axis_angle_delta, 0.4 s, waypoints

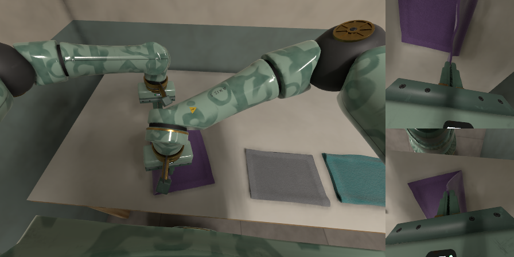R 289 91 943, -4 12 -99, -29 95 12, 3. L 502 165 945, -4 12 -99, -31 94 13, 2. Base. Head 5 55. Camera 126 6 1399, 57 5 -82, 9 -100 0

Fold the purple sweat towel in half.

right position: 1.2 -5.2 -4.0; rotation: 0.87 0.33 -0.37 1.5; gripper: 0.1
left position: 1.3 -5.3 -4.0; rotation: 0.96 0.20 -0.18 1.7; gripper: 0.1
base: 0.0 0.0 0.0
